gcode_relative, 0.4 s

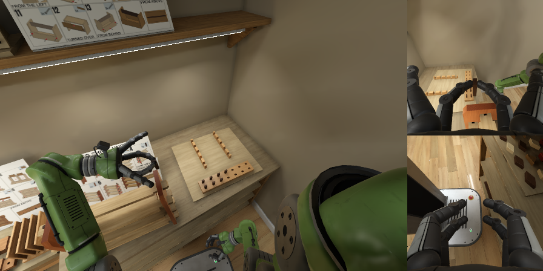R 183 -94 644, 0 71 -71, 100 0 0, 30, tips 18 -23 146, 18 23 146, -18 23 146, -18 -23 146. L 426 51 1237, 0 -97 -24, -100 0 1, 126, tips 18 102 130, 18 -101 130, -18 -10 146, -18 10 146. Base. Head -18 48. Camera 107 -24 1662, 64 -21 -74, -31 -95 0

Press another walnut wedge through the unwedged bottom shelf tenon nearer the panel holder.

T1 G91 G1 X0.0 Y0.0 Z0.0 A0.0 B0.0 C0.0 S29.6
M100 (base) -26.7 115.1 1.6
